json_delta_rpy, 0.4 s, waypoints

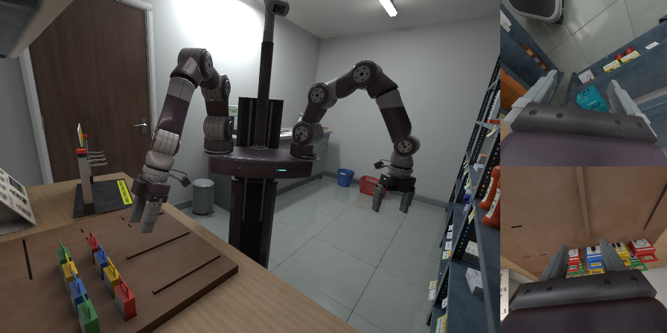R 452 -361 108, 24 -25 -94, 71 70 0, 59. L 324 434 114, 0 0 -100, 0 100 0, 94. Base. Camera 1005 -130 438, -96 9 -28, 7 100 7

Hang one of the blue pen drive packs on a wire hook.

{"right": {"position": {"x": -2.1, "y": -1.3, "z": 0.5}, "rotation": {"roll": 0.1, "pitch": -0.1, "yaw": 0.0}}, "left": {"position": {"x": -2.2, "y": -1.3, "z": 1.3}, "rotation": {"roll": 0.1, "pitch": -0.2, "yaw": 0.0}}, "base": {"forward": 18.3, "left": 9.0, "turn_left": -0.9}}
